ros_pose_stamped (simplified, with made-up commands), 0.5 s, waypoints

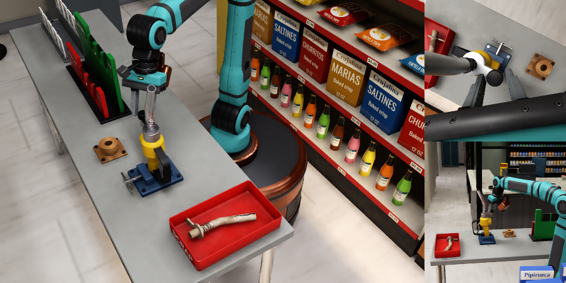R 419 411 1033, 18 29 -94, 85 -53 0, 37. Camera 415 1374 1789, -14 -72 -68, -98 20 -1
pose: {position: {x: 0.4189, y: 0.4114, z: 1.0327}, orientation: {x: -0.861, y: -0.478, z: -0.150, w: 0.082}}
gripper: {position: 0.0370}

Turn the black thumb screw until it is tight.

pose: {position: {x: 0.4108, y: 0.3913, z: 1.0903}, orientation: {x: -0.861, y: -0.478, z: -0.150, w: 0.082}}
gripper: {position: 0.0450}
